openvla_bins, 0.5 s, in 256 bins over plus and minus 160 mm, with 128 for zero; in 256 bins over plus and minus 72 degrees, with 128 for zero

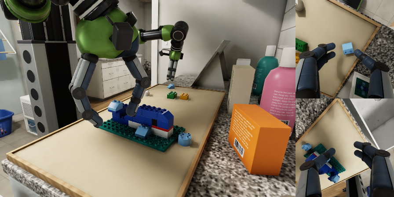R -56 21 288, 0 95 30, -88 14 -46, 43, tips 0 -31 145, 12 29 147, -12 30 146. L 123 -115 946, -17 96 22, 14 -20 97, 44, tips 0 31 145, 12 -30 146, -12 -30 146. Base. Camera 251, 0 -95 -30

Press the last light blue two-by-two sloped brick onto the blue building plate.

128 128 128 128 128 128 88 128 128 128 128 128 128 128 128 128 129 129 129 128 127 126 88 128 128 128 128 128 128 128 128 128 128 128 128
